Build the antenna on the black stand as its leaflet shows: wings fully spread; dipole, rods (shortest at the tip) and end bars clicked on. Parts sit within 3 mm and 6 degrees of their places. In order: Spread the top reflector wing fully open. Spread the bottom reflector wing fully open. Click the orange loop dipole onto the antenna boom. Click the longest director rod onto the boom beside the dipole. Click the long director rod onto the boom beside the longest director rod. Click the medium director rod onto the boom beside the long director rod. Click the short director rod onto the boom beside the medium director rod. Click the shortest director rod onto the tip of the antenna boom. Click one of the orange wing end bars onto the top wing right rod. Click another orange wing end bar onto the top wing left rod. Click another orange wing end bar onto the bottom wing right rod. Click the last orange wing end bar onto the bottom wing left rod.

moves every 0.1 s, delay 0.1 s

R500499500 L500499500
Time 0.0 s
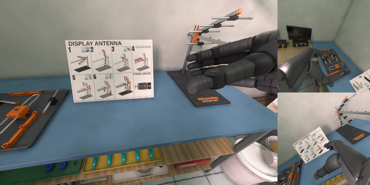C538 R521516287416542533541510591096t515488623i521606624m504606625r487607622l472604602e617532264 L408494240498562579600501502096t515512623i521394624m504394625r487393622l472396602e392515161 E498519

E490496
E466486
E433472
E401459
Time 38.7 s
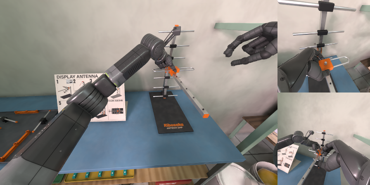C536 R569522327440572535495453588024t515528624i524566625m506566625r490540566l478539559e607576276 L545553381566575503504500400021t518477624i515425625m507455563r490457556l478458551e455554316 E509529

L499519502
L499512503
L499504503
L499498503
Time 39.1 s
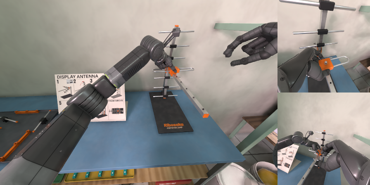C536 R570523327440572535495453588024t515528624i524566625m506566625r490540566l478539559e607576277 L545553381566575502503500400021t518477624i516425624m507455563r490457556l478458551e456553316 E509529

L498494502
L498494502t505455479i508548479m500500499
hold
L497495501
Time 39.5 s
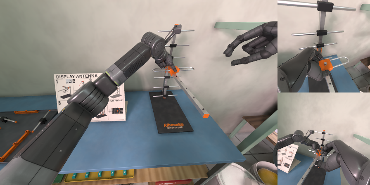C536 R569523327440572535495453588024t515528624i524566625m506566625r490540566l478539559e607576276 L545552381565576501503499400022t515478624i514426624m507455563r490457556l478458551e456552315 E509529

hold
L497496501t505464486i506537487e499495500
L497498501t502487497i502513498
L497500501t500501500i500499500
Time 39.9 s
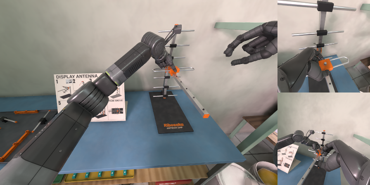C536 R569522326440572535495453588024t515528624i524566625m506566625r490540566l478539559e607576276 L545553381565576501504499400022t515478624i514426624m507455562r490457556l478458551e456551315 E509529

Li500498500
L498500500t499500500i499497500
L498500500t499500500i500497500
L498498500t499504499i500494500m500501502r500501501l500501501
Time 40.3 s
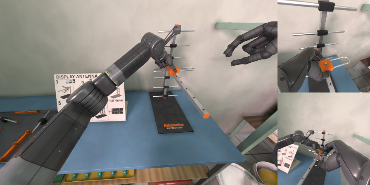C536 R569523326440572535495453588024t515528624i524566625m506566625r490540566l478539559e607576276 L545553381565576502504499400027t516482624i514423625m507455562r490457556l478458551e456552315 E509529

L498486500t499509499i500494500m500501506r500501502l500500503
L497473498i500496501m500500507r500502506l500501504
L486469491t500503501i501500501m500500506r500501504l501503504
L471473484501501500500t501499501i501502501m500500505l501502504
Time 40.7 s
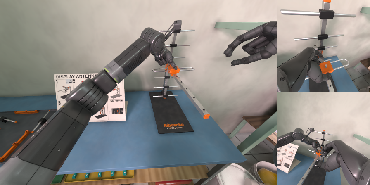C536 R569523326440572535495453588024t515528624i524566625m506566625r490540566l478539559e607576275 L545548381565576502504499400037t515489624i514417625m507456568r490459559l478459554e457548314 E509529

L458483480t500497501m500501504r500502503l501501503
L452493478501501500500t500498500i500501500r500502503e451510502
L451500477501501500500m500500502r500501503l500500502
L453500477501502500500
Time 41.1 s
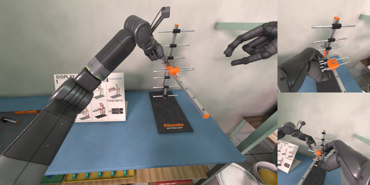C536 R569523326440572535495453588024t515528624i524566625m506566625r490540566l478539559e607576276 L529540374565576503503501400035t515488625i515419626m507457573r490461563l479461558e440549315 E509529

L453500476r500499501
L452500476501502500500r500499501
L451503475
L452505474501502500500e454512483
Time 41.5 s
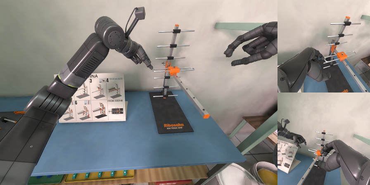C536 R569523326440572535495453588024t515528624i524566625m506566625r490540566l478539559e607576275 L506540363565576504502503400034t515487624i515419626m507456574r490460565l478461559e416557311 E509529

L454510473r500500501
L457516473501502500500
L462523472501502500500
L466529471501502500500
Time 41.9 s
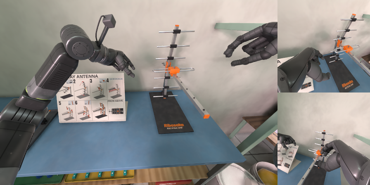C536 R570523326440572535495453588024t515528624i524566625m506566625r490540566l478539559e607576276 L487546352566575504500506400034t515487624i515419626m507456574r490460566l478461559e396564301 E509529

L471534471501502500500
L476535473501502500500
L483530478501502500500
L489522484
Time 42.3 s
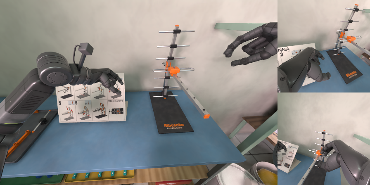C536 R570523327440572535495453588024t515528624i524566625m506566625r490540566l478539559e608576276 L476559341566575505498508400034t515487624i515419626m507456574r490460566l479461559e384570289 E509529

L495511491
hold
hold
hold
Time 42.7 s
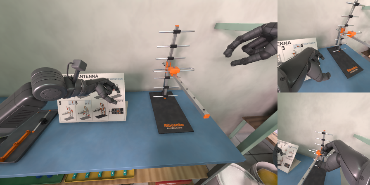C536 R570523327440572535495453588024t515528624i524566625m506566625r490540566l478539559e608576276 L473566337566575504497508400034t515487624i515419626m507456574r490460566l479461559e378572282 E509529

hold
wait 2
L501500500
hold
L500499499
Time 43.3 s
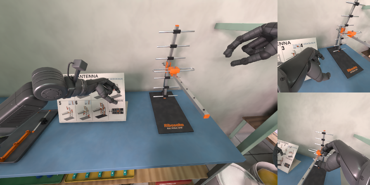C536 R570523327440572535495453588024t515528624i524566625m506566625r490540566l478539559e608576276 L473566337566575504497508400034t515487624i515419626m507456574r490460566l479461559e378572282 E509529

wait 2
B500502500
B498508500
B496516500
B494524499
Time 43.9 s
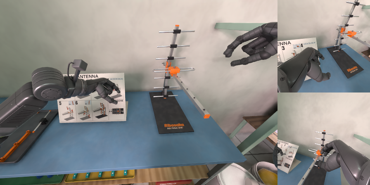C536 R569523327440572535496453588024t515528624i524566625m506566625r490540566l478539559e605576275 L473566337565575504497508400034t515487624i515419626m507456574r490460566l479461559e376572282 E509529

B493532499
B491540499
B489546499
B487553499
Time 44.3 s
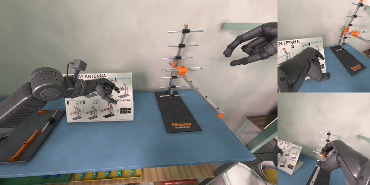C536 R569523327440572535495453588024t515528624i524566625m506566625r490540566l478539559e604576275 L473566337566575504497508400034t515487624i515419626m507456574r490460566l479461559e375572281 E509529

B487557499
B486560499
B485563499
B485566499
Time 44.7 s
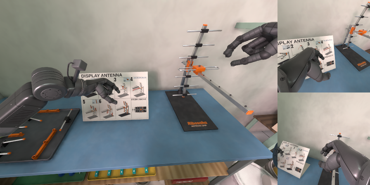C536 R569523327440572535495453588024t515528624i524566625m506566625r490540566l478539559e607576276 L473566337566575504497508400034t515487624i515419626m507456574r490460566l479461559e378572282 E509529

B485566498
B485565498
B485564499
B486561499
